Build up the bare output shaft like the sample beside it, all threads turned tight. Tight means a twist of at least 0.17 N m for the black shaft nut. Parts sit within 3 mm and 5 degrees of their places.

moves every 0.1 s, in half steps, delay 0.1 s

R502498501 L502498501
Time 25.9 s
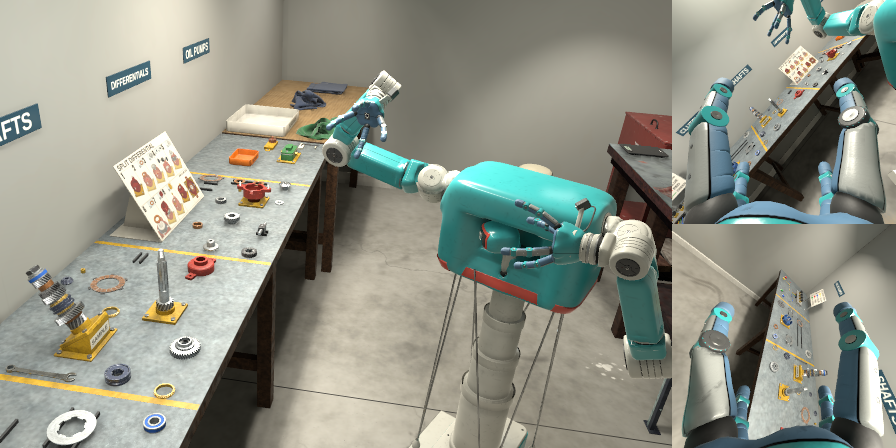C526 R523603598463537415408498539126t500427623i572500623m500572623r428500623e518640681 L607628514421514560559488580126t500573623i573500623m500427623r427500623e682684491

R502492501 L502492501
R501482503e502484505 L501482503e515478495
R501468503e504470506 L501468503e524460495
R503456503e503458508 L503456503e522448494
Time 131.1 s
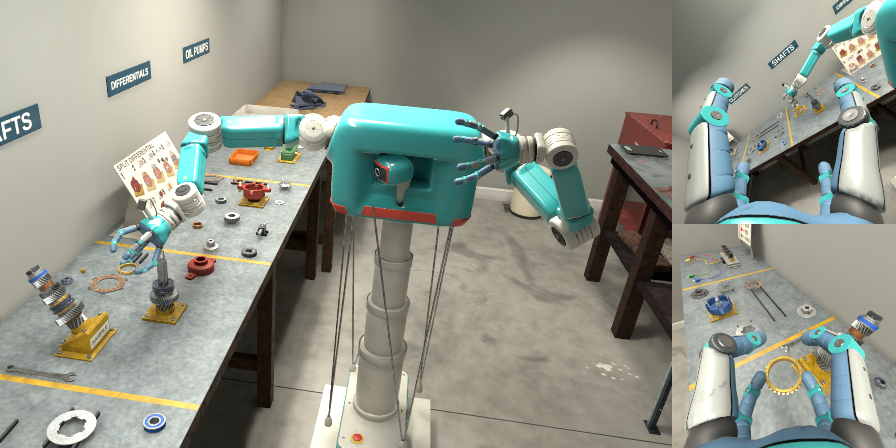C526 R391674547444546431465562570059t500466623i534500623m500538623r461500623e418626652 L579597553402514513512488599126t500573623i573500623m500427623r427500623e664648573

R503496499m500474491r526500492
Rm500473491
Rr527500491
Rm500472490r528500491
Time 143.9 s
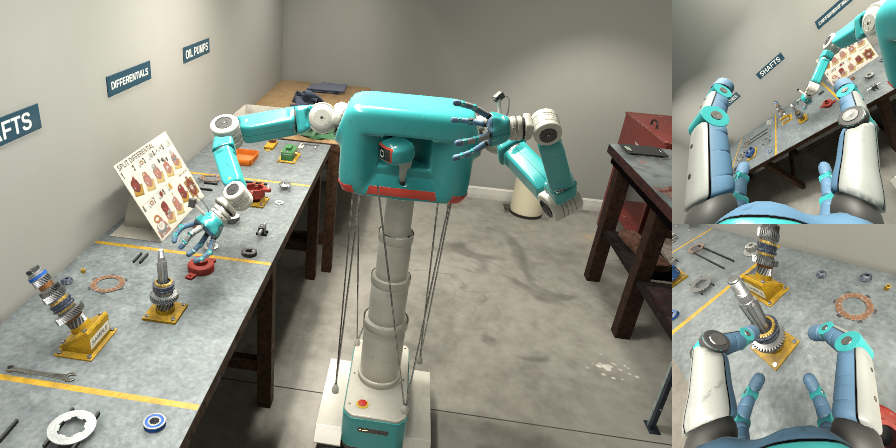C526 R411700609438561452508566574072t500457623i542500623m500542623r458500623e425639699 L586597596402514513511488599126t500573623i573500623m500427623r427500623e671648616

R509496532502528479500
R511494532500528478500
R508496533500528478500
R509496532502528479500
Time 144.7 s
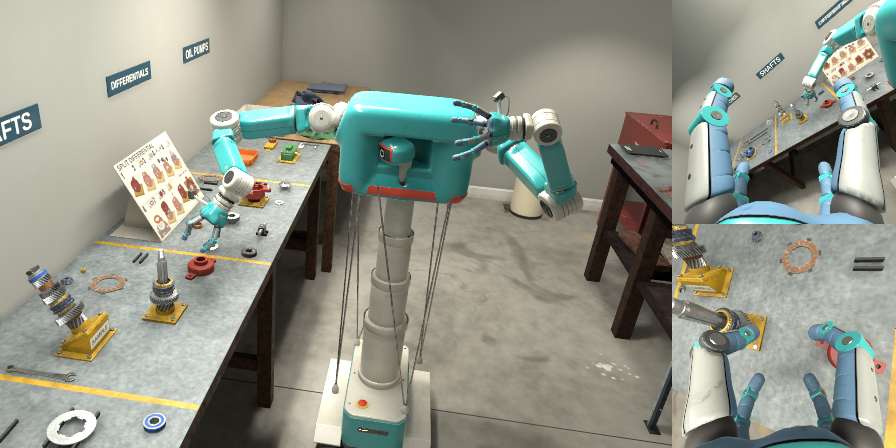C526 R414700622445580477555555562072t500457623i543500623m500543623r458500623e424636702 L586597596402514513511488599126t500573623i573500623m500427623r427500623e671648616

R508496533502528479500
R508496533500528478500
R509496532500528478500
R507496531501528481500
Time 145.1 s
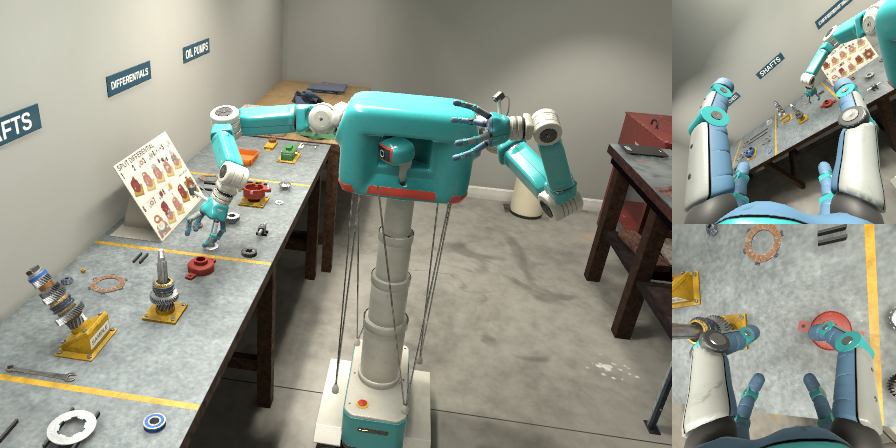C526 R417699631457590490578543546072t500457623i543500623m500543623r458500623e424632705 L586597596402514513511488599126t500573623i573500623m500427623r427500623e671648616

R506496528501524483500
R505498524500518485500
R504498512501510492500
hold
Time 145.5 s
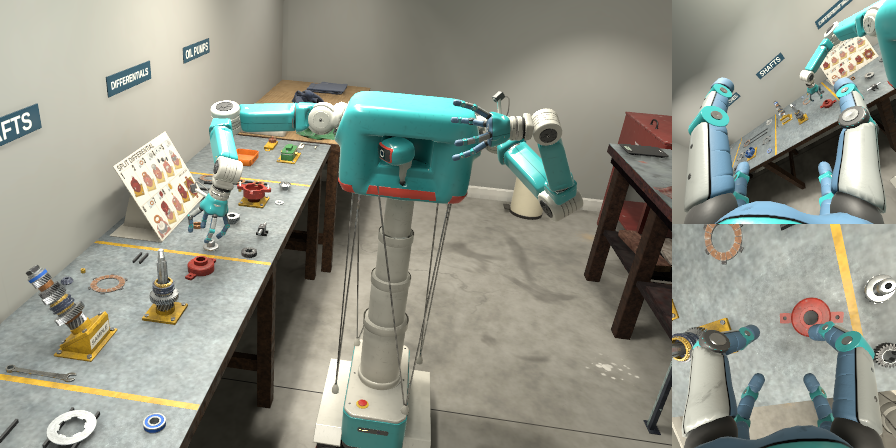C526 R418699636467594497589532532072t500457623i543500623m500543623r458500623e424629707 L586597596402514513511488599126t500573623i573500623m500427623r427500623e671648616

R500498500
hold
hold
hold
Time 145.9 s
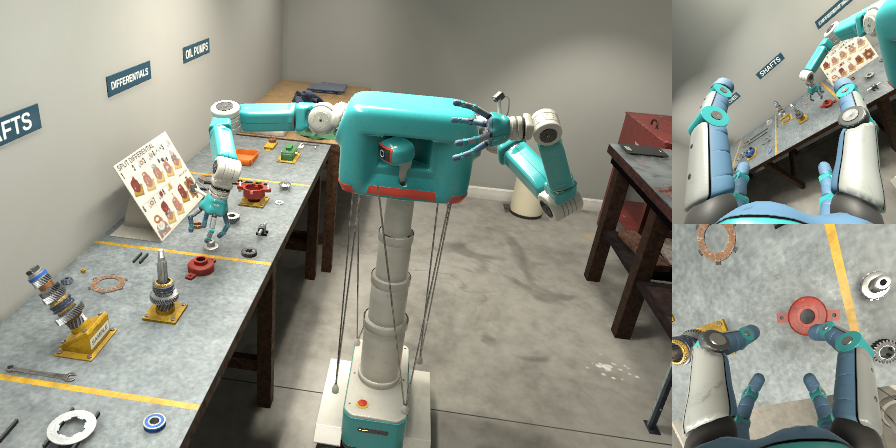C526 R418699637469595498590530530072t500457623i543500623m500543623r458500623e424629707 L586597596402514513511488599126t500573623i573500623m500427623r427500623e671648616

hold
R499498502
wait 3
B497500500
B489500500
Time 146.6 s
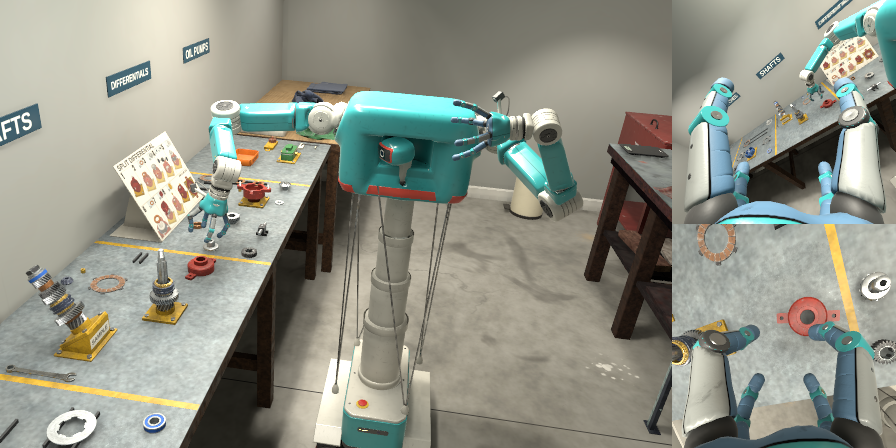C526 R418699637469595498590530530072t500457623i543500623m500543623r458500623e424629707 L586597596402514513511488599126t500573623i573500623m500427623r427500623e671648616

B477500500
B466500500
B456500500
B448500500
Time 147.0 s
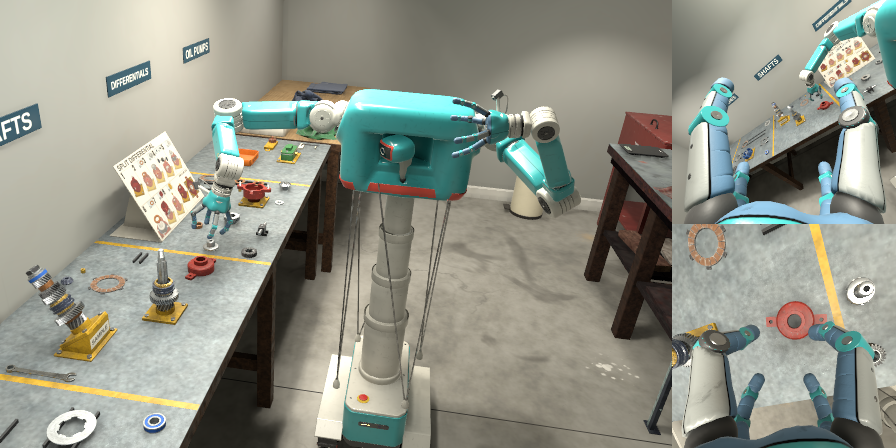C526 R420700647469595499590530530072t500457623i543500623m500543623r458500623e425629717 L587597605402514513511488599126t500573623i573500623m500427623r427500623e673648626

B442500500
B438500500
B436500499
B437500499
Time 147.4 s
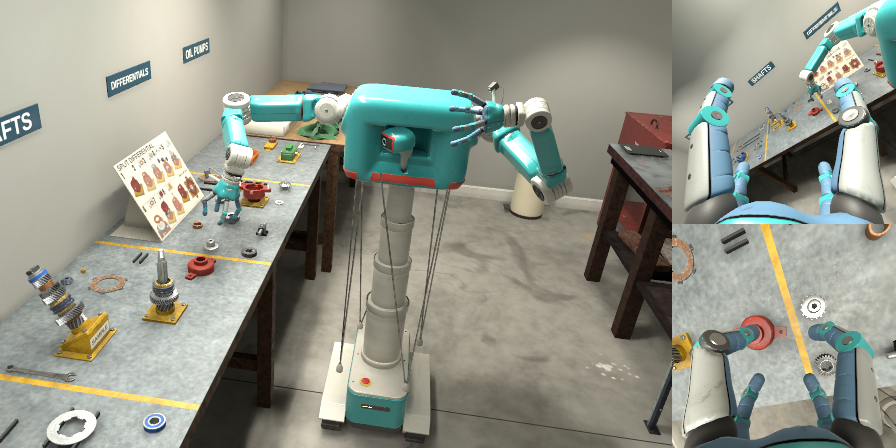C526 R423700668469595498590530530072t500457623i543500623m500543623r458500623e429629742 L590597626402514513511488599126t500573623i573500623m500427623r427500623e676648650

B441500499
B447500499
B455500499
B465500499
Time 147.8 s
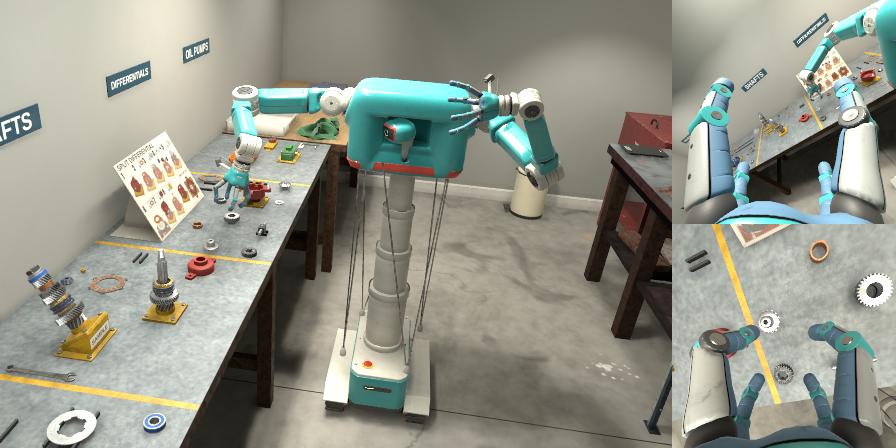C526 R427699695469595498590530530072t500457623i543500623m500543623r458500623e432629767 L594597653402514513511488599126t500573623i573500623m500427623r427500623e680648676

B477500499
B489500499
R500500496
hold
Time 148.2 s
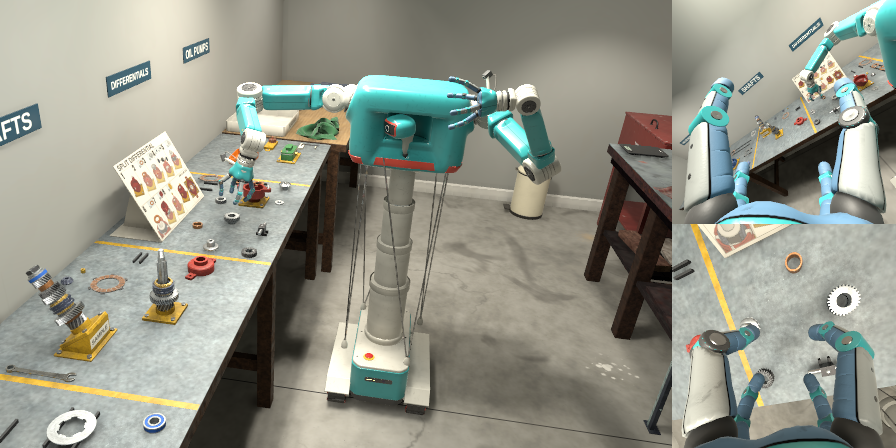C526 R428699708469595498590531530072t500457623i543500623m500543623r458500623e434629778 L596597667402514513511488599126t500573623i573500623m500427623r427500623e681648686

hold
hold
hold
hold
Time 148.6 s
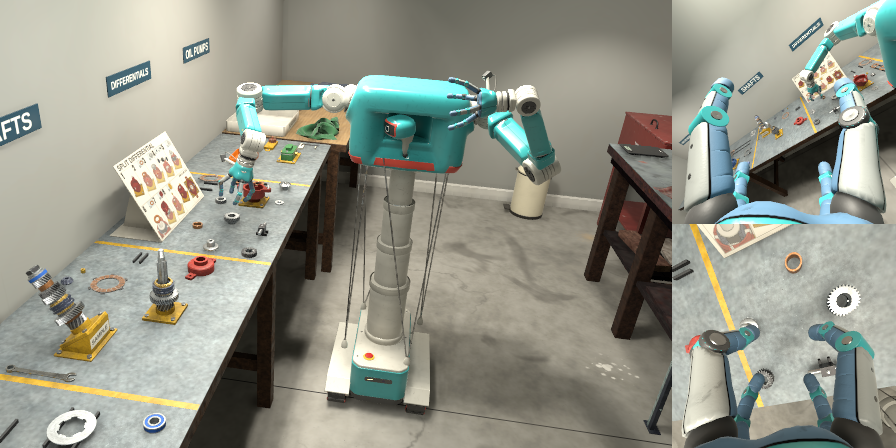C526 R428699708469595498590530530072t500457623i543500623m500543623r458500623e434629778 L596597667402514513511488599126t500573623i573500623m500427623r427500623e681648686

R504514521
R509530547
R513542564
R514548571
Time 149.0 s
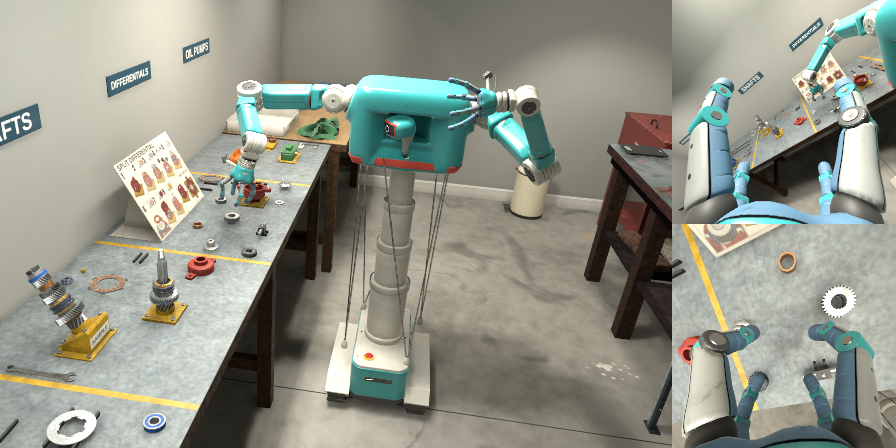C526 R429703713469595499590530530072t500457623i543500623m500543623r458500623e434628781 L596597666402514513511488599126t500573623i573500623m500427623r427500623e681648686

R515552573
R514550573500498500500
R511542563
R511532548
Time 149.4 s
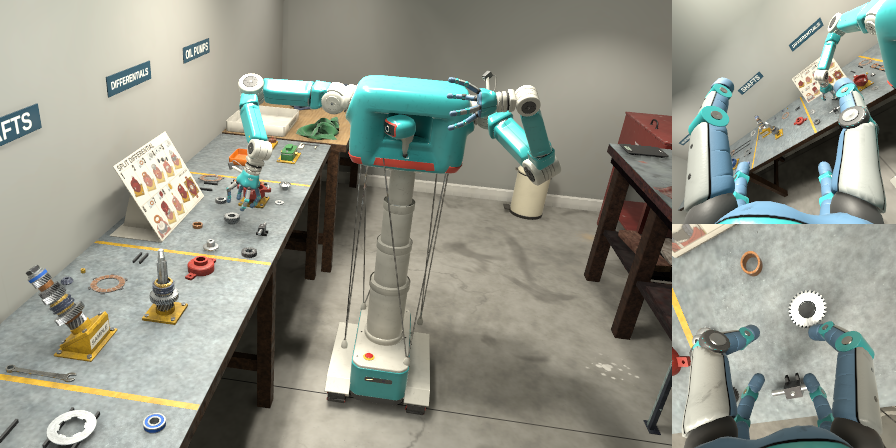C526 R432714728469595498590530530072t500457623i543500623m500543623r458500623e434623788 L596597666402514513511488599126t500573623i573500623m500427623r427500623e681648686

R506516526
R501504509
hold
hold
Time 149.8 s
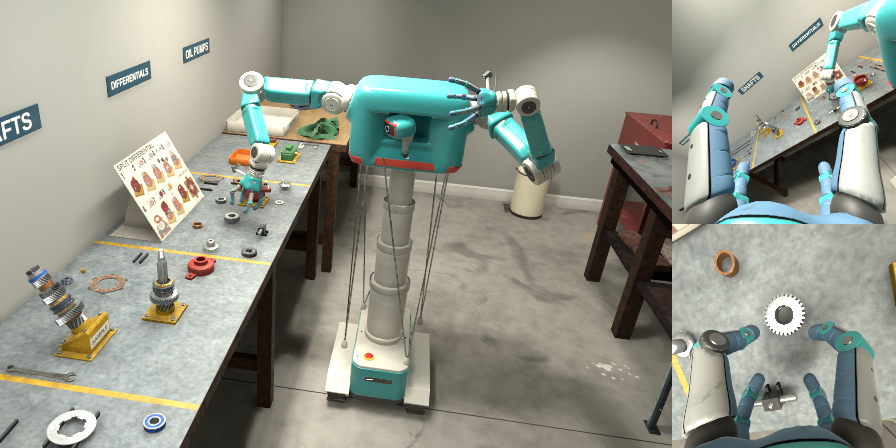C526 R434719735469595498590530531072t500457623i543500623m500543623r458500623e435622790 L596597666402514513511488599126t500573623i573500623m500427623r427500623e681648686

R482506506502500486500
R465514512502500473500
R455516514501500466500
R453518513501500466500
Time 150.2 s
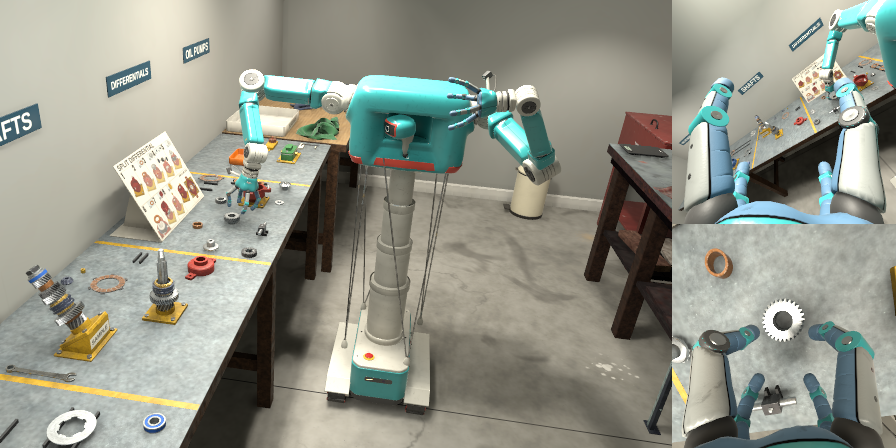C526 R430721736479598499593521531072t500457623i543500623m500543623r458500623e435620790 L596597666402514513511488599126t500573623i573500623m500427623r427500623e681648686

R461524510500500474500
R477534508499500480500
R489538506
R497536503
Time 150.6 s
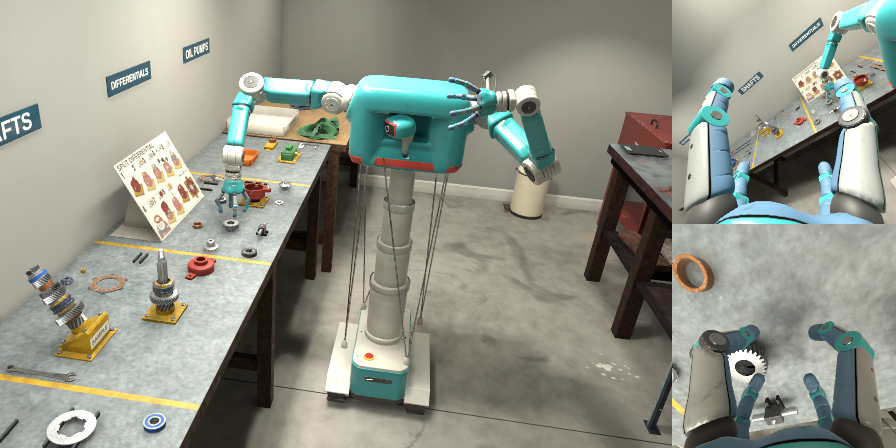C526 R422727738499600500595501530072t500457623i543500623m500543623r458500623e435625791 L596597666402514513511488599126t500573623i573500623m500427623r427500623e681648686

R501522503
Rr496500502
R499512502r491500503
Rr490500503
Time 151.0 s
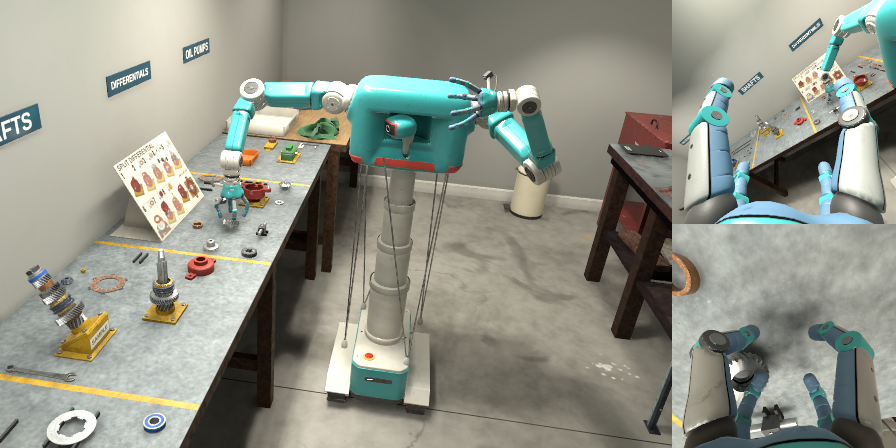C526 R422732739500600499595500531072t500457623i543500623m500543623r463500621e435630792 L596597666402514513511488599126t500573623i573500623m500427623r427500623e681648686

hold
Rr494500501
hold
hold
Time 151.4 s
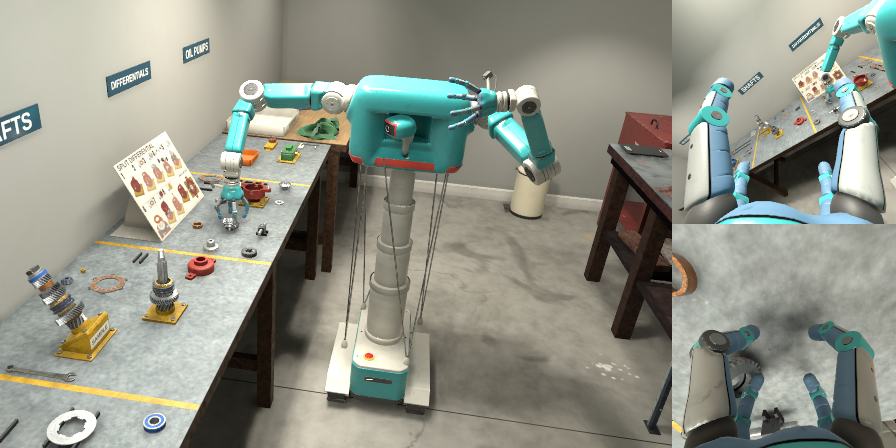C526 R422732739500600500595500531072t500457623i543500623m500543623r456500624e435630791 L596597666402514513511488599126t500573623i573500623m500427623r427500623e681648686

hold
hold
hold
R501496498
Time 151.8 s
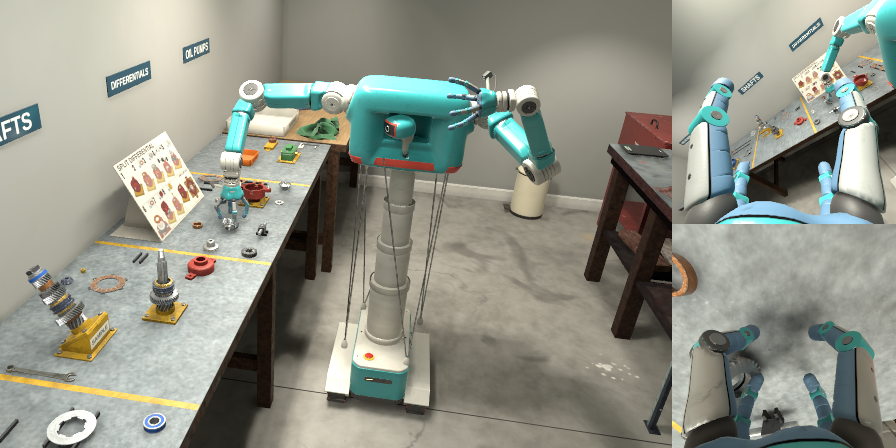C526 R422732739500600500595500531072t500457623i543500623m500543623r456500624e435630791 L596597666402514513511488599126t500573623i573500623m500427623r427500623e681648686

R502494494
R500492494r498500499
R499492493
R499492491r499500499
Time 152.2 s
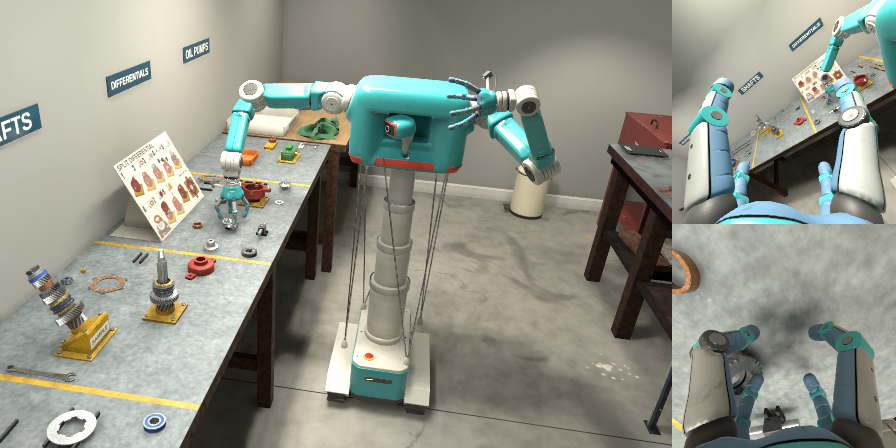C526 R422732738500600500595500531072t500457623i543500623m500543623r455500624e435630791 L596597666402514513511488599126t500573623i573500623m500427623r427500623e681648686

R499490491
R499490491r501500500
R498490488
R498492488r502500500
